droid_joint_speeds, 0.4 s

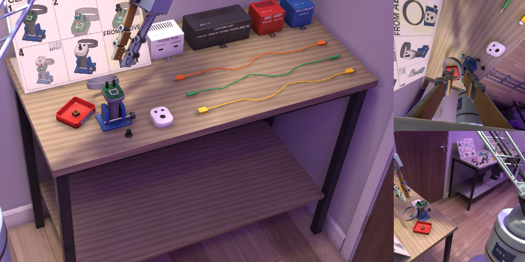R joints 61 44 88 6 75 8, 403 -601 173, -14 45 -88, -95 -32 -1, 31. Torso joints 144. Base. Camera -1044 -53 1342, 63 -36 -69, -43 -90 7

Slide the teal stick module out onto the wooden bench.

[0.07, 0.47, -0.64, 0.04, 0.68, 0.01, 0.82, 0.000, 0.000, 0.000, 0.000]
